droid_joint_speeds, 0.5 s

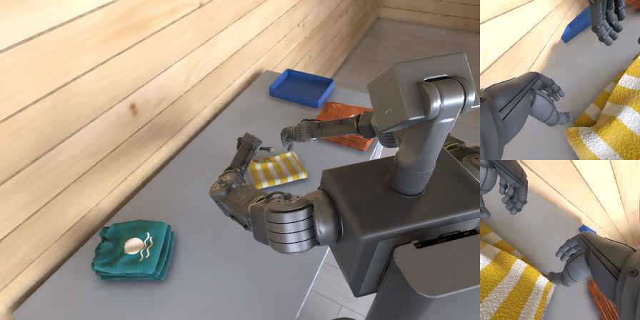R joints 79 3 -117 49 44 -35 79, 699 -5 61, 18 2 -98, 98 11 18, 32, tips 13 17 104, 18 62 105, 3 61 106, -10 62 102, -23 64 91. L joints 54 20 -62 55 30 -36 33, 712 139 46, 21 -4 -98, -96 17 -21, 32, tips 13 -17 104, 18 -62 105, 4 -62 105, -11 -62 102, -23 -64 92. Torso joints 763. Base. Camera -308 375 981, 72 -13 -68, -22 -97 -5

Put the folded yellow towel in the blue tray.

[0.14, 0.19, 0.04, 0.36, 0.00, -0.14, 0.02, 0.61, 0.000, 0.000, 0.000, 0.000, 0.000, 0.000, 0.000, 0.000, 0.000, 0.000, 0.000, 0.000, 0.000, 0.000, 0.000, 0.04, 0.19, 0.04, 0.35, 0.11, -0.28, -0.02, 0.60, 0.000, 0.000, 0.000, 0.000, 0.000, 0.000, 0.000, 0.000, 0.000, 0.000, 0.000, 0.000, 0.000, 0.000, 0.000, 0.000, 0.000, 0.000, 0.000]
